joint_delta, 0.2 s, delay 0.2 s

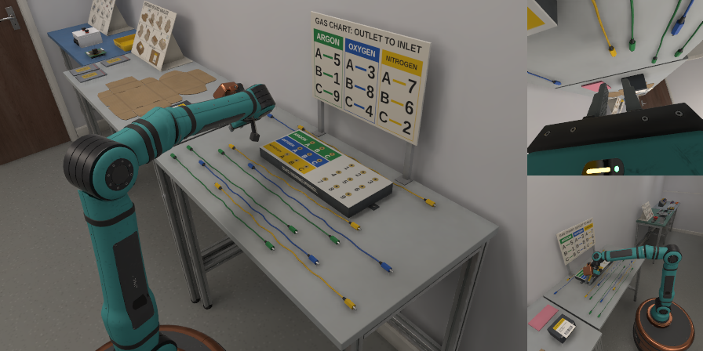R joints -21 2 102 49 65 -87, 628 382 990, -1 73 -68, -100 -1 0, 26. Base. Camera 20 -823 1717, 41 71 -57, 83 -55 -8

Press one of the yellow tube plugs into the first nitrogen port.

R489561505593566337500 B500500500
